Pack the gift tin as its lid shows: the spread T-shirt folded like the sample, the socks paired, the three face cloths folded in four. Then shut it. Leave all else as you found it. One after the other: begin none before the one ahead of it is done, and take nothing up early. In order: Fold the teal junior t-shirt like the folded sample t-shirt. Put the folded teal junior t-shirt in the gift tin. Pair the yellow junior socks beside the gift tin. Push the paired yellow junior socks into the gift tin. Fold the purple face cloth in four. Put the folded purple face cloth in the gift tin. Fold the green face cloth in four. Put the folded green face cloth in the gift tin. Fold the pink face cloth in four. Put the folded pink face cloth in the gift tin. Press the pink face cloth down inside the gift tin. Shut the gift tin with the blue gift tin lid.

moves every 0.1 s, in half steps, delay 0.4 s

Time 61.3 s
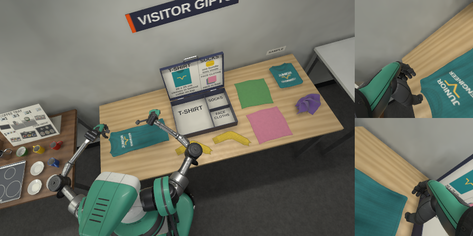C560 R402817423500600501479499598056t515511624i521582625m504582625r487583621l472584609e477792352 L313817402500600501522501402056t515489624i521418625m504418625r487417621l472415609e272779306

hold
hold
hold
B500500501
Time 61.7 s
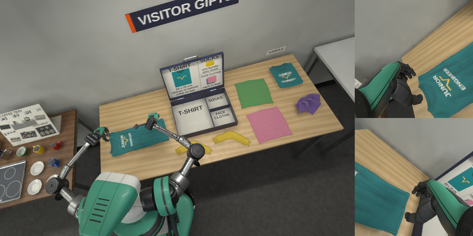C560 R401814416500600501479499598056t515511624i521582625m504582625r487583621l472584609e479792351 L316814396500600501522501402056t515489624i521418625m504418625r487417621l472415609e271778304

B500497508
B499490520
B499482535
B499476549
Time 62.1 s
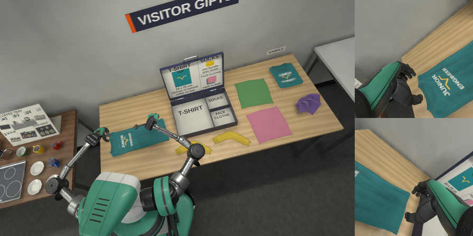C560 R401815416500600500479500598056t515511624i521582625m504582625r487583621l472584609e479792351 L316814396500600500522500402056t515489624i521418625m504418625r487417621l472415609e271778304

B499471560
B498467568
B499465573
B499465574
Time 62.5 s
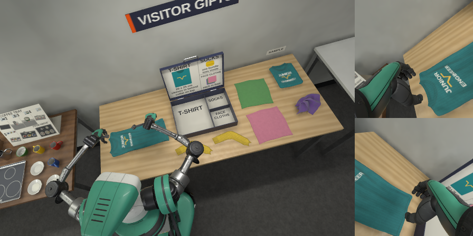C560 R395814417500600500471500596056t515511624i521582625m504582625r487583621l472584609e477792360 L311814391500600500529500404056t515489624i521418625m504418625r487417621l472415609e274778294

B499465572
R500500500 B498468567
B499472559
B499477547
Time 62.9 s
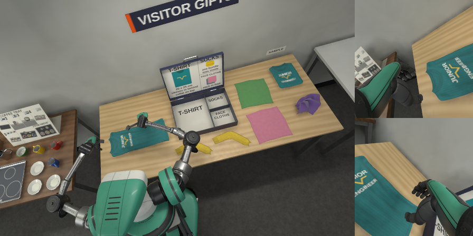C560 R378814417500600500453500588056t515511624i521582625m504582625r487583621l472584609e469792379 L301814376500600500548500412056t515489624i521418625m504418625r487417621l472415609e285778272

B499483534
B499491519
hold
hold
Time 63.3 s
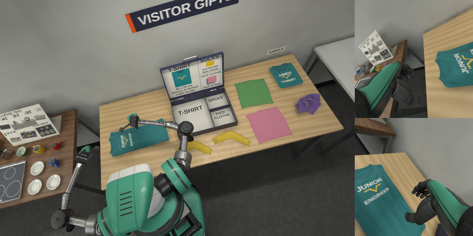C560 R363814415500600500437500578056t515511624i521582625m504582625r487583621l472584609e460792393 L295814360500600500563500422056t515489624i521418625m504418625r487417621l472415609e297778256

hold
hold
hold
hold
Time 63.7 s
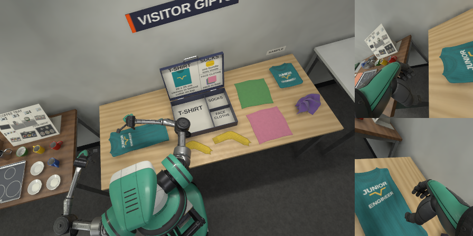C560 R359814414500600500433500575056t515511624i521582625m504582625r487583621l472584609e458792396 L294814356500600500567500426056t515489624i521418625m504418625r487417621l472415609e299778253

hold
hold
R497500503500496500500 L509500502500498500500
R496500507500490500500 L519500503500496500500
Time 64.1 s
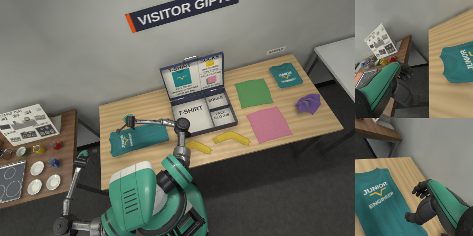C560 R359814414500600500434500575056t515511624i521582625m504582625r487583621l472584609e458792396 L294814356500600500567500425056t515489624i521418625m504418625r487417621l472415609e299778253

R495500512499484502500 L530500507500494500500
R494500513499480502500 L536500509501494498500
R493500515499476502500 L544502510501492498500
R492502516500474500500 L548502511500492500500
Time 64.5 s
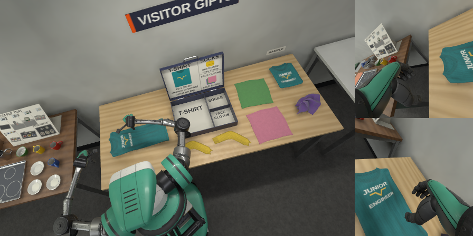C560 R358814414500600500432500573056t515511624i521582625m504582625r487583621l472584609e458792396 L295814356500600500567500426056t515489624i521418625m504418625r487417621l472415609e299778254

R493504518500472500500 L550504515500490500500
R493504518499472502500 L550506515501490498500
R493506518499472502500 L548506517501490498500
R493506515499472502500 L548508517501492498500
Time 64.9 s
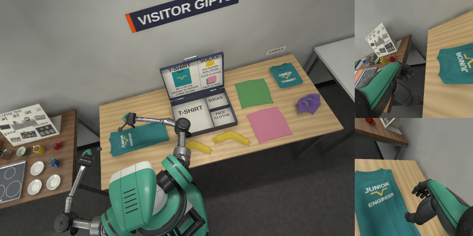C560 R357815417500600499421500562056t515511624i521582625m504582625r487583621l472584609e458792396 L303815358501600501571500430056t515489624i521418625m504418625r487417621l472415609e300778259

R493508512499472502500 L548508517500492500500
R494508513499472502500 L547510518500490500500
R497510513497472500500 L547510518501490498500
R495510512499472502500 L547512518501490498500
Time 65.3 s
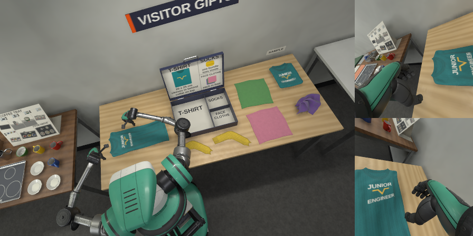C560 R355816421500600498410501544056t515511624i521582625m504582625r487583621l472584609e457793395 L313816362501600502576500435056t515489624i521418625m504418625r487417621l472415609e301779266

R494512510499474502500 L546512520501490498500
R497512510500474500500 L546512520501492498500
R498514509500472500500 L545512522500492500500
R498514509499472502500 L545514522500490500500
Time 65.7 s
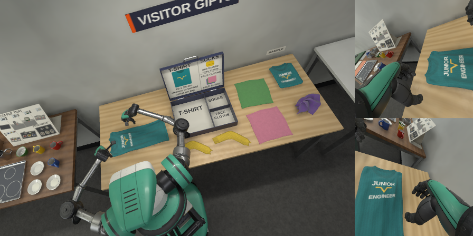C560 R354818424500600497403501525056t515511624i521582625m504582625r487583621l472584609e455793395 L324818365502600503580500440056t515489624i521418625m504418625r487417621l472415609e303780275

R498516509497472500500 L546516523501490498500
R498516506497472500500 L546516523501490498500
R498516506499472502500 L546516523501490498500
R499516504500472500500 L546518523503490500500
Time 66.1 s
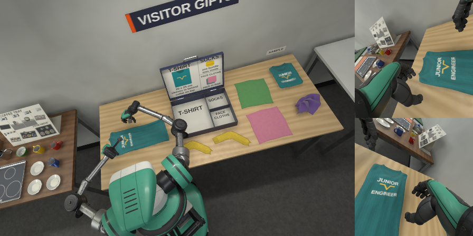C560 R353821426500600497400500504056t515511624i521582625m504582625r487583621l472584609e451794395 L333821370502600503584500446056t515489624i521418625m504418625r487417621l472415609e308781285

R500518503500474500500 L545518524502488501500
R500520503500474500500 L544522526500486500500e538498548
R500528503500474500500 L548528533500482500500e548484555
R502536501500474500500 L549536541500476500500e559478560
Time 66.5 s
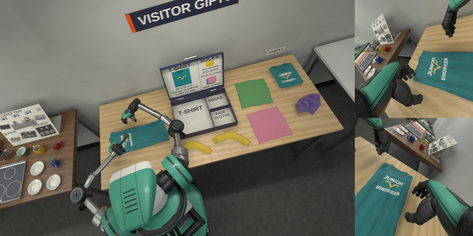C560 R353825427501600495401500484056t515511624i521582625m504582625r487583621l472584609e445795394 L343825375503600504588500453056t515489624i521418625m504418625r487417621l472415609e314782294

R503546503500474500500 L548544545500474500500e568496559
R504550501500474500500 L545548546501474498500
R503556500500474500500 L537554536501474498500
R500556500500476500500 L528556526502476501500e558544530
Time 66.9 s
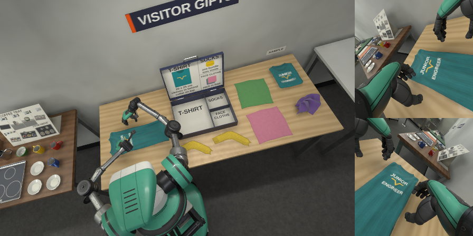C560 R353830428502600495406500465056t515511624i521582625m504582625r487583621l472584609e439795393 L353830381502600505593500464056t515489624i521418625m504418625r487417621l472415609e324780305

R500554500500482500500 L515554513502484501500
R500548500 L507548504500492500500
R500536500501496498500 L503536500501496498500
R498526499 L503526500
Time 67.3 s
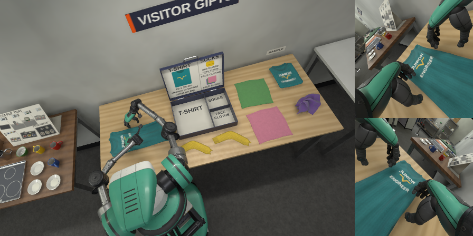C560 R354841428503600495415500447056t515511624i521582625m504582625r487583621l472584609e432796391 L361841390501600505598500482056t515489624i521418625m504418625r487417621l472415609e338786315

R500514500 L500514500
hold
hold
hold
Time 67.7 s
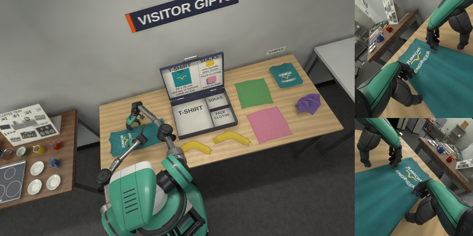C560 R353851428503600495419500442056t515511624i521582625m504582625r487583621l472584609e427797389 L363850391501600505599500489056t515489624i521418625m504418625r487417621l472415609e341791316

hold
R500502497 L500502500
R501506496 L500506500
R504508493 L500510500502500501500
R502510491 L500512500
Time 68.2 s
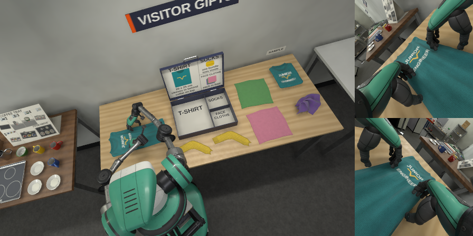C560 R353852428504600496419500442056t515511624i521582625m504582625r487583621l472584609e427797388 L363852391501600505599500488056t515489624i521418625m504418625r487417621l472415609e341791316

R502516491498500499500 L501514498503500500500
R502518494 L500516500
R500516497 L500516500
R500512500 L500514500
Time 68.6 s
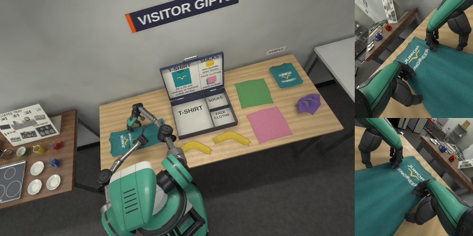C560 R354854427503600496419500442056t515511624i521582625m504582625r487583621l472584609e429799389 L363854392500600506599500489056t515489624i521418625m504418625r487417621l472415609e342792316

R500510500 L501510498
R500508500 L500508500
Ri500501501 L500506500
R500506500498500499500
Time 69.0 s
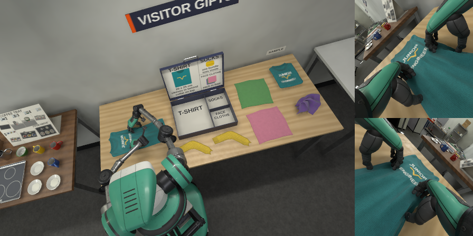C560 R354857426504600495419500442056t515511624i521582625m504582625r487583621l472584609e428800388 L363857392501600507599500489056t515489624i521418625m504418625r487417621l472415609e342793315

Rm501501501 Lr501501501
hold
Rt500500501i499501500
Lm500499501
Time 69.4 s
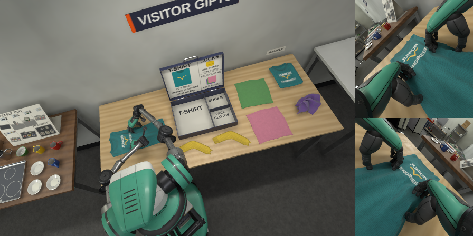C560 R354857426504600495419500442056t515511624i521582625m504582624r487583621l472584609e427800388 L363858391500600507599501488056t515489624i521418625m504418625r487417621l472415609e342794316

Rr501500501
Rm500502502 Lr499500500
Rt500502500i500497500m500498501r500497500l500497500 Lt500496500i500503500m500503501r499504499l500504500
Rt500504500i500495500m500495501r499495500l500495500 Lt500495500i500505500m500505500r500505499l500505500
Rm500495500r499495500l500495500 Lt500495500i500505500r500505500l500505500
Ri500495500m500495500r500495500l500495500 Lt500496500i500505500m500505500r500505500l500505500
Rt500504500i500495500m500495500r500494500l500495500 Lt500496500i500505500m500504500r500505500l500505500
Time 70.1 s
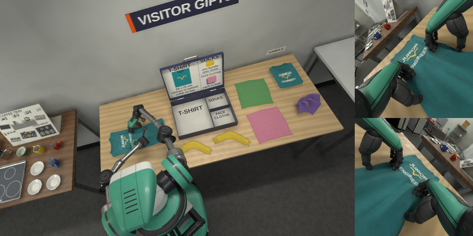C560 R354857426504600494419500442055t515511625i521582626m504581625r488582622l472584609e427800388 L363857391500600507599501489055t515488624i521418625m504418625r487418622l472416609e342794316

Ri500495500m500495500r500494500l500495500 Lt500496500i500505500m500504500r500505500l500505500
Rt500505499i500494500m500495500r500494500l500495500 Lt500496500i500505500m500504500r500505500l500505500
Rt500506499i500494500m500495500r500494500l501495500 Lt500496500i500505500m500504501r500505500l500505500
Ri500494499m500495500r500494500l501495500 Lt500495500i500505500m500504501r500505500l500505500
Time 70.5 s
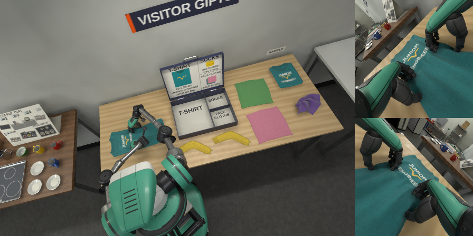C560 R353857426503600494419499442047t515514625i521576626m504576625r487575622l472577609e427800388 L363858391500600507599501489045t515484624i521424625m504423625r488425621l472423609e342794315

Rt500505500i500494500m500496500r500494500l500495500 Lt500495500i500505500m500504501r500505500l500505500
Rt500504500i500494500m500496500r500494500l500495500 Lt500495500i500506500m500505500r500505500l500505500
Rt500504500m500496501r500494500l500495500 Lt500495500i500506500m500505500r500505500l500505500
Rt500505500i500494500m500496501r500494499l500495500 Lt500494500i500506500m500505500r500505500l500505500
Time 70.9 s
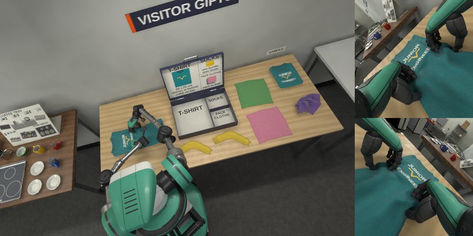C560 R353857426504600494419500442035t515520624i521569626m504570625r487568622l473570609e427800388 L363857391500600507599501489036t515480625i521430626m504428625r488431622l472430609e342794315

Rt500505500i500494500m500496501r500494499l500495500 Lt500494500i500506500m500504501r500505500l500505500
Rt500505500i500493499m500496500r500494500l500495500 Lt500494500i500507500m500504501r500505500l501505500
Rt500506500i500493499m500495500r500495500l500495500 Lt500494499i500507499m500505500r500505500l501505500
Rt500506500i500494500m500496500r500495500l500495500 Lt499493499i500508499m500505500r500505500l500505500
